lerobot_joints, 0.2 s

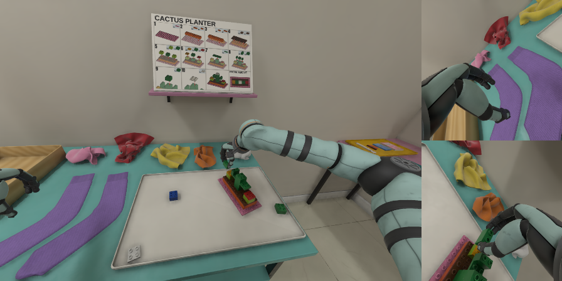R joints 89 70 -66 100 90 -74 66, 620 -217 138, 0 -1 -100, 98 19 0, 26, tips 13 19 104, 17 58 105, 3 59 105. L joints 139 98 -123 119 -119 64 -141, 522 336 187, 0 0 -100, -100 -8 0, 53, tips 13 -6 104, 18 -72 106, 3 -72 105. Torso joints 164. Base. Head -15 18. Camera 209 -23 502, 83 -24 -51, -25 -97 6
{"right_j1.pos": 88.7, "right_j2.pos": 69.9, "right_j3.pos": -66.1, "right_j4.pos": 99.7, "right_j5.pos": 90.0, "right_j6.pos": -74.4, "right_j7.pos": 65.5, "right_grip.pos": 33, "right_thumb_x.pos": 12.7, "right_thumb_y.pos": 19.4, "right_thumb_z.pos": 104.3, "right_index_x.pos": 17.3, "right_index_y.pos": 58.4, "right_index_z.pos": 105.1, "right_middle_x.pos": 3.5, "right_middle_y.pos": 58.6, "right_middle_z.pos": 105.1, "left_j1.pos": 139.0, "left_j2.pos": 98.3, "left_j3.pos": -123.2, "left_j4.pos": 119.4, "left_j5.pos": -119.4, "left_j6.pos": 63.9, "left_j7.pos": -140.7, "left_grip.pos": 66, "left_thumb_x.pos": 12.6, "left_thumb_y.pos": -6.3, "left_thumb_z.pos": 104.4, "left_index_x.pos": 17.8, "left_index_y.pos": -71.7, "left_index_z.pos": 105.6, "left_middle_x.pos": 3.4, "left_middle_y.pos": -71.9, "left_middle_z.pos": 105.3, "t1.pos": 164.4, "forward.pos": 0.0, "left.pos": 0.0, "turn_left.pos": 0.0, "pan.pos": -14.7, "tilt.pos": 17.8}

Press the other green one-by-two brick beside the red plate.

{"right_j1.pos": 82.8, "right_j2.pos": 74.8, "right_j3.pos": -60.7, "right_j4.pos": 99.3, "right_j5.pos": 102.9, "right_j6.pos": -65.9, "right_j7.pos": 33.3, "right_grip.pos": 14, "right_thumb_x.pos": 13.9, "right_thumb_y.pos": 34.7, "right_thumb_z.pos": 100.5, "right_index_x.pos": 17.0, "right_index_y.pos": 47.9, "right_index_z.pos": 102.3, "right_middle_x.pos": 3.7, "right_middle_y.pos": 52.5, "right_middle_z.pos": 103.3, "left_j1.pos": 138.9, "left_j2.pos": 98.3, "left_j3.pos": -123.3, "left_j4.pos": 119.3, "left_j5.pos": -119.5, "left_j6.pos": 63.9, "left_j7.pos": -140.7, "left_grip.pos": 66, "left_thumb_x.pos": 12.8, "left_thumb_y.pos": -7.0, "left_thumb_z.pos": 104.8, "left_index_x.pos": 17.7, "left_index_y.pos": -72.2, "left_index_z.pos": 105.6, "left_middle_x.pos": 3.5, "left_middle_y.pos": -72.1, "left_middle_z.pos": 105.3, "t1.pos": 164.3, "forward.pos": 0.1, "left.pos": 0.0, "turn_left.pos": 0.0, "pan.pos": -14.7, "tilt.pos": 17.8}
